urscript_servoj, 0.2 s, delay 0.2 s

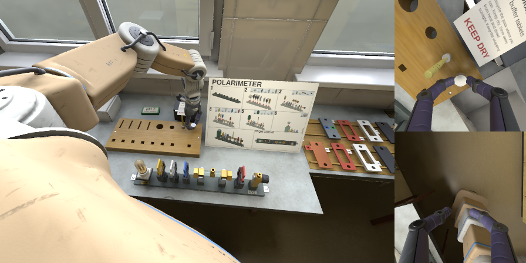R joints 117 55 -120 136 -75 5 -32, 277 -329 212, -1 0 -100, -95 -32 1, 35, tips 0 -26 146, 0 25 147. L joints 86 34 -124 57 -56 16 -56, 459 412 59, 0 0 -100, 100 10 0, 19, tips 0 19 145, 0 -17 146. Torso joints 586. Base. Head 41 50. Camera 75 51 650, 48 42 -77, 66 -75 0
servoj([2.0412, 0.9672, -2.0897, 2.3688, -1.3007, 0.0941, -0.5509]) # right
rq_move(185) # right
set_thumb([0.000, -0.026, 0.146]) # right
set_index([0.000, 0.025, 0.147]) # right
servoj([1.4940, 0.5984, -2.1593, 0.9899, -0.9789, 0.2723, -0.9790]) # left
rq_move(217) # left
set_thumb([0.000, 0.019, 0.145]) # left
set_index([0.000, -0.017, 0.146]) # left
set_torso([0.586])
set_base([0.000, 0.000, 0.0000])
set_head([0.7204, 0.8787])

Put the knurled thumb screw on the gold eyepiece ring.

set_index([0.000, 0.026, 0.147]) # right
servoj([1.7118, 0.7042, -2.0970, 1.2591, -1.1739, 0.2311, -0.9006]) # left
rq_move(246) # left
set_thumb([0.000, 0.011, 0.143]) # left
set_index([0.000, -0.005, 0.142]) # left
set_base([0.000, 0.000, -0.0002])
